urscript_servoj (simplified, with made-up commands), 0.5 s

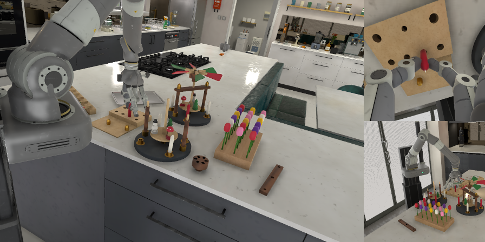R joints -16 39 31 107 -45 51 137, 458 331 86, 1 -5 -100, 10 -99 5, 7, tips 0 -16 175, 30 106 171, 0 14 177, -30 105 171. Torso joints 880. Base. Camera -23 -698 569, 56 71 -43, 82 -56 14
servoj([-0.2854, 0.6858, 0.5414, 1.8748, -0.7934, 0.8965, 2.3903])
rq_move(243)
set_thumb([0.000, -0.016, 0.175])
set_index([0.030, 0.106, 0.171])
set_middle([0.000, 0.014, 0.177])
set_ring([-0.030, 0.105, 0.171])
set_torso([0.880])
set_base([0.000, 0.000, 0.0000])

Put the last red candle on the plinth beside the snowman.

servoj([-0.2141, 0.5626, 0.6176, 1.8809, -0.7554, 1.0318, 2.2823])
rq_move(255)
set_thumb([0.000, 0.010, 0.161])
set_index([0.030, 0.103, 0.173])
set_middle([0.000, -0.027, 0.152])
set_ring([-0.030, 0.099, 0.175])
set_base([0.000, 0.000, 0.0002])
